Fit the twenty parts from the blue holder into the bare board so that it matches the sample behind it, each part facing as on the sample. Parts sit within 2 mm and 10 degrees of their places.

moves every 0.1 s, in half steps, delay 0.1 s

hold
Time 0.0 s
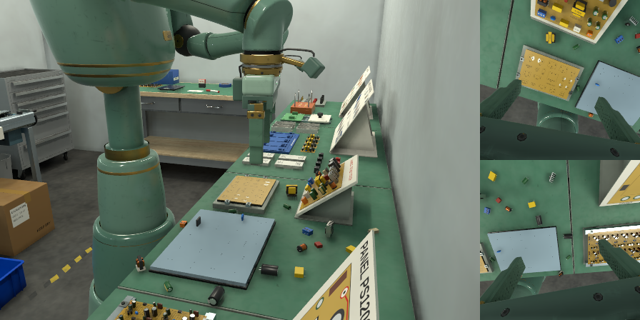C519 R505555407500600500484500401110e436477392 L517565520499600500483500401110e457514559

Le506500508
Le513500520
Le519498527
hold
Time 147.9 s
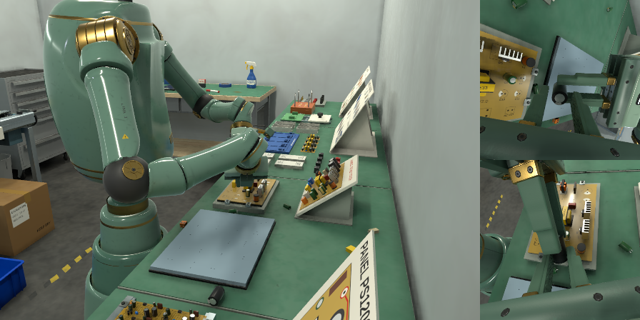C519 R500609503497570571600499504020e442572421 L498605505502571430485431430034e464574607

hold
hold
hold
L500500500500500500481
hold
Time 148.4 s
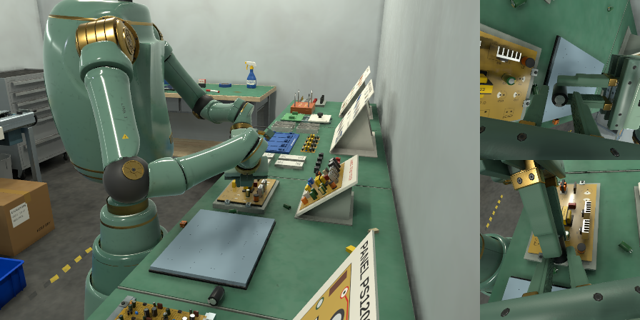C519 R500609503497570571600499504020e442572421 L498606504502571430485431430034e464574607

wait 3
L500498500500500500493
L500498500500500500504
hold
R498500500
hold
hold
R498500500500500500517
hold
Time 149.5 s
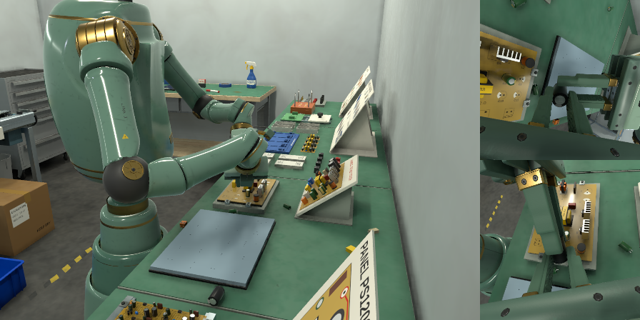C519 R499609503498570571600499504020e442572421 L498606504502571430485431429021e464574607

hold
hold
R500496498 L498498500
R501494494 L499496504
R503492477496500501500 L503494512505508493500
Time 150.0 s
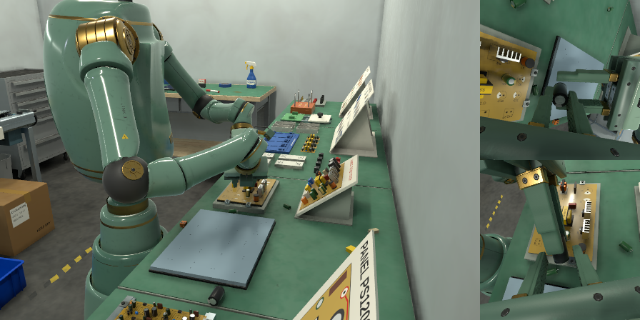C519 R499608503497570571600499504037e442572420 L498606504502571430485431430021e464574607

R508492453490502502500 L509492523511518483500
R514496421485506505500 L516496535522536471500
R517506396477510507500 L524502546534554458500
R517514378471512508500e495454456 L530504555541570452500
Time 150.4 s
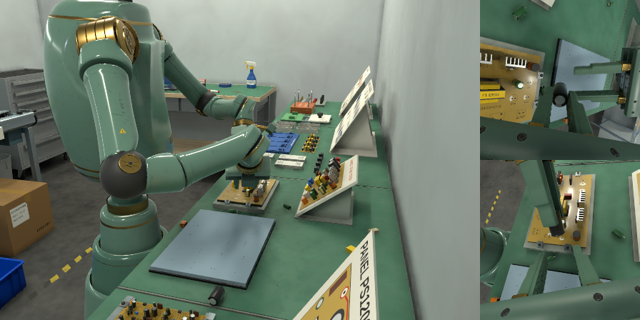C519 R501608491498576565600502501037e442564413 L501605510501578437462443428021e470568609

R515516372469512507500 L533504558545578453500
R507518372469512507500 L533504560545584460500
R499516371469512507500 L535504560546588466500
R489516371469514507500 L536504562545590472500e537456480
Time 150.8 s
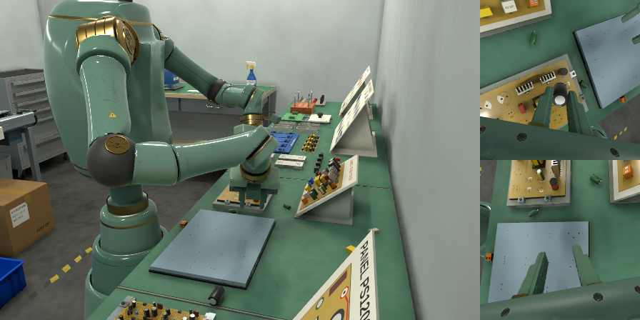C519 R504611464498588547599506491037e440554404 L508606522500593463413482454021e480556608

R481516373468514505500 L534504562544592478500
R470514378466516503500 L530512555540584485500
R460514380466516503500 L526524546535570490500
R451514384468514503500e467426468 L517538531524548497500
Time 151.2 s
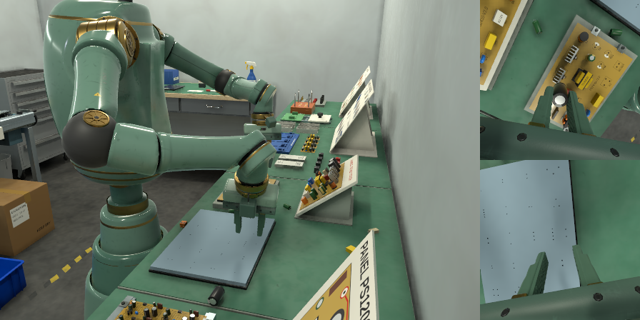C519 R499615438500597526597506479037e433541396 L515608534499600492401501513021e485551604

R445514387470514502500 L508546517512526499500
R448510399471514500500 L502542508504510499500
R453508416475510499500 L500526502
R465512444484506501500 L500512502
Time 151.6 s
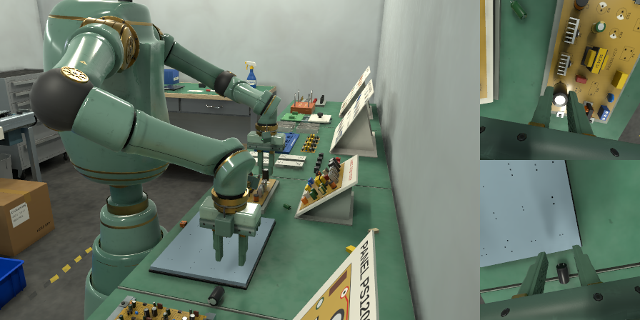C519 R488618415501600505595501468037e431521391 L516617537499600500405499530021e484553601

R481522469492504502500 L500504500
R493526487
R497522497
R500512500
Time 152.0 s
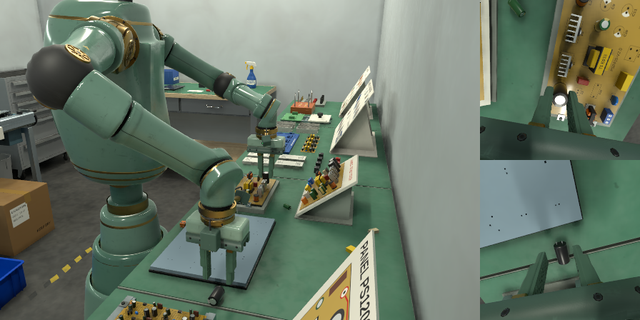C519 R485622409500600500594500465037e430523391 L516618537500600500405500530021e484554601

hold
hold
hold
L498500500
L498502500
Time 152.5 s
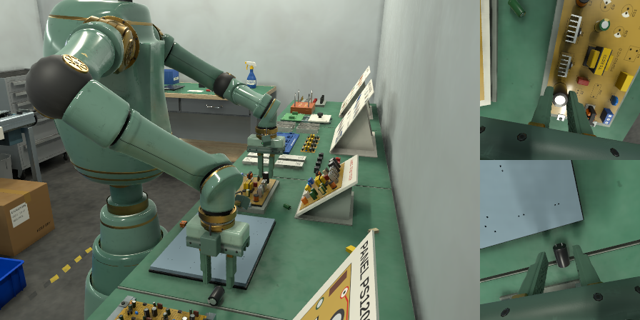C519 R485623409500600500594500466037e430524391 L516618537500600500405500530021e484554601

L498504500
L500504500
L500504500
L500504500
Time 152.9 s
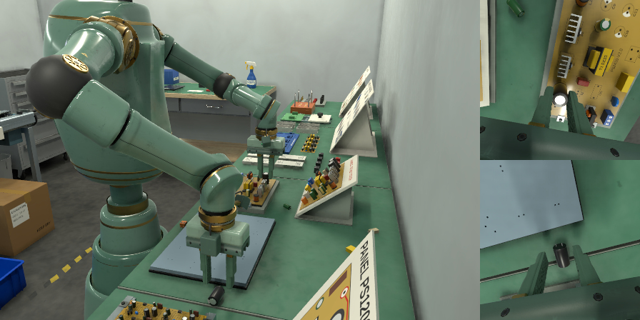C519 R485623409500600500594500466037e430524391 L516619537500600500405500530021e484554601

L498506500
L498506500
L500506500
hold
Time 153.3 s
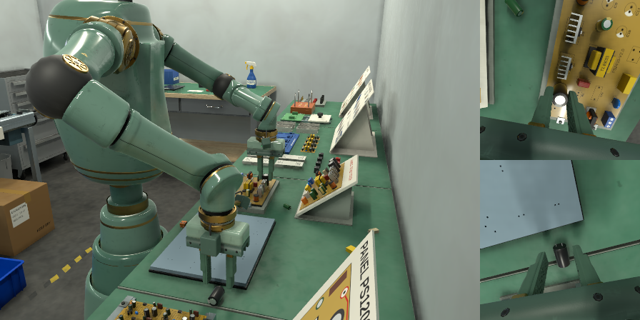C519 R485623409500600500594500466037e430524391 L516620537500600500405500530021e483555601

hold
L498500500500500500514
R500502500 L498500500500500500508
R498504500
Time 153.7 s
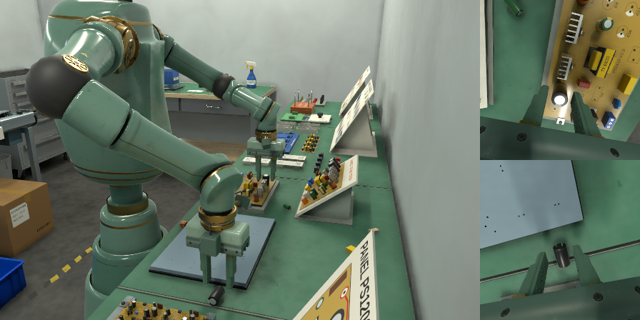C519 R485624409500600500594500466037e429525392 L516620537499600500405499530028e483555601

R498506500 L500494500
R498508500502500498500 L500490500
R500510500 L500488502
R500510500500500500500 L500488502
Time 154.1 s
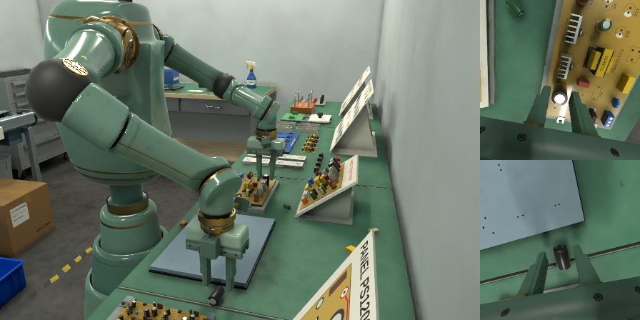C519 R485625409501600500594499466037e429526392 L516619537500600500405500530029e484554601

R500510500 L500486500
R498508500 L500486500
R500508500 L500488500
R500508500 L498488500
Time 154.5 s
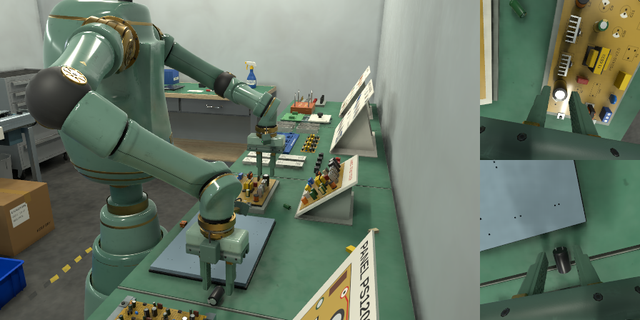C519 R485627409500600500594500466037e428529392 L516616537500600500405500530029e484553602

R500510500 L498488500
R500510500 L500488500
L500492500
hold
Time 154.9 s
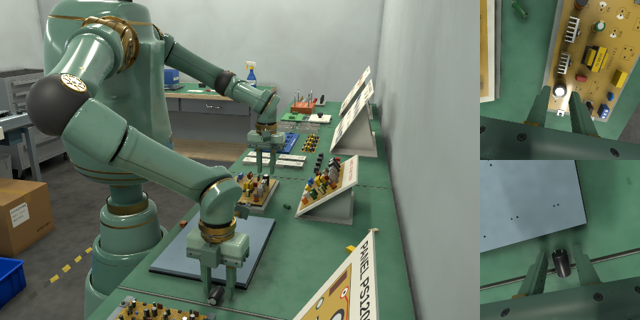C519 R485629409500600500594500466037e428532393 L516614537500600500405500530029e485552602

hold
R498498500500500500479
hold
hold
hold
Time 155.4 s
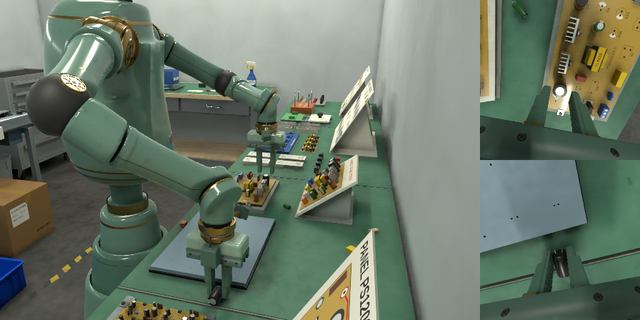C519 R485629409500600500594500466020e428531393 L516614537500600500405500530029e485552602

hold
R500500500500500500495
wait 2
R500492502 L497498497498494500505
R499480506502504500500 L494496493494484501500
R501464522504516501500 L486492483486464501500
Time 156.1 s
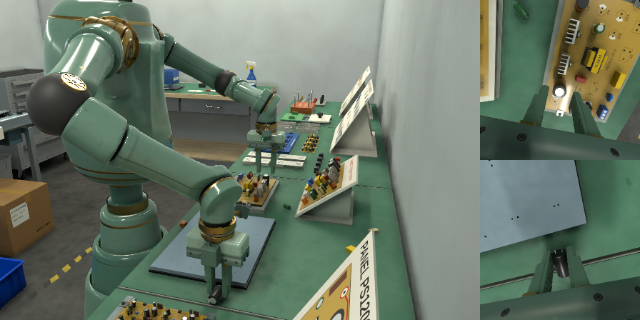C519 R485628409500600501593500464020e428530392 L516614537499600498403500525034e485552602

R504452540509532502500 L480486472476442503500
R511458569515556505500 L473482461467422509500
R513470591522576508500 L468480456461410517500
R514482603525586511500 L467478452460408523500
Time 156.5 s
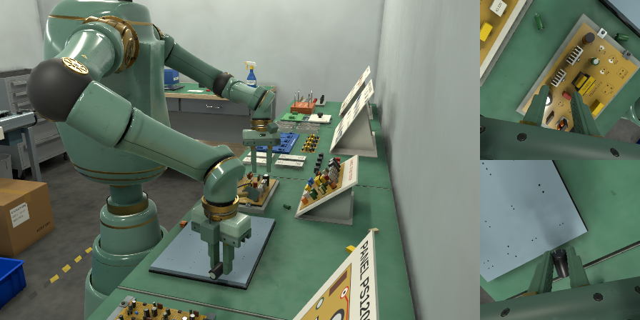C519 R487620422499599511574508433020e430528392 L511610529500597477404494474034e481556607

R515486607526590515500 L467476452459408529500
R515488609525590519500 L467476452460412535500e461542519
R515488609526588525500 L467476452460414541500
R516486611527588529500 L468476454459418548500
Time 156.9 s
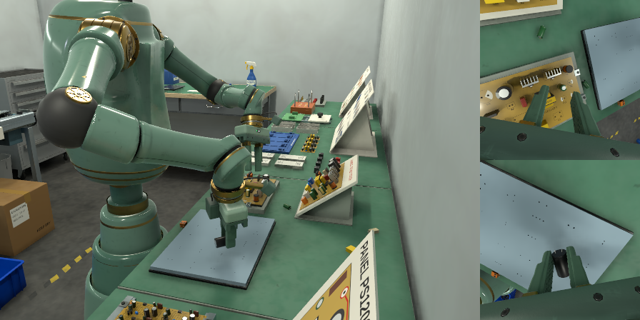C519 R490617445499596529517529406020e431540395 L504605519501587451444460428034e474563611

R517486609526586533500 L468476456460424552500
R517486609524584536500 L473480461465438546500
R515486609525584540500e522556534 L479486470472452539500
R515484607524582544500e522556538 L487494478483472524500
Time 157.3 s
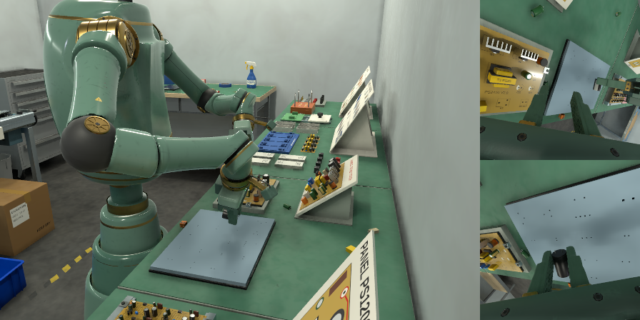C519 R494614468498588547452541422020e436552402 L499601511502573432498432427034e466571612

R517484607525578548500 L493500487492488510500
R517484607523576552500 L498504490
R516484605524574554500 L499504494
R514486595521564551500 L500502498500500500500
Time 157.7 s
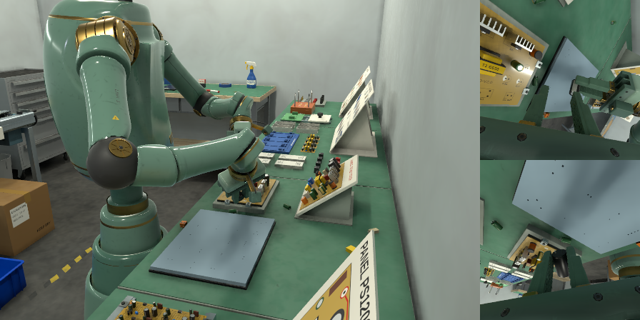C519 R497611490497578563408523467020e442562410 L498602508502571429505429429034e464573611

R511488581518554545500
R507492554513536532500
R504496528508520517500
R502498508
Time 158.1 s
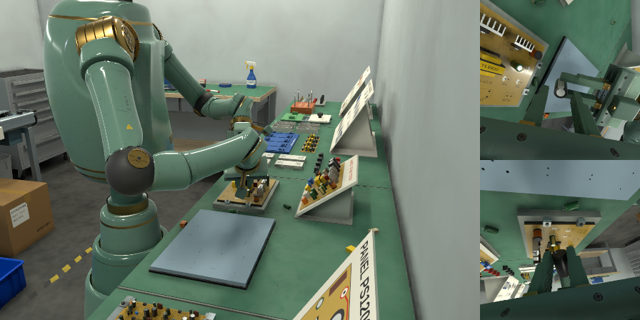C519 R499609503497570571400501495020e445567416 L498602508502571429505429429034e464573611

hold
R500498500500500500500
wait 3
L500502498
L499504496500500502500
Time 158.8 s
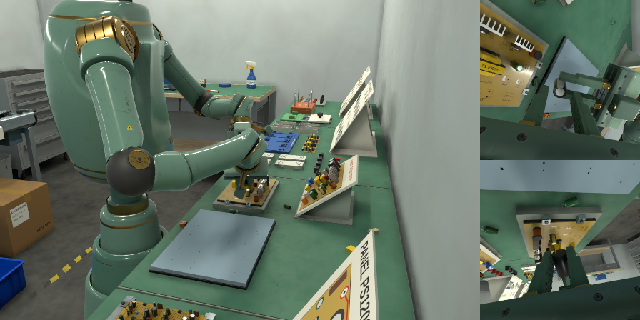C519 R499609503498570571400501496020e446567416 L498602508502571429505429429034e464573611

L499506494
L501504494
L501506494
L499506494
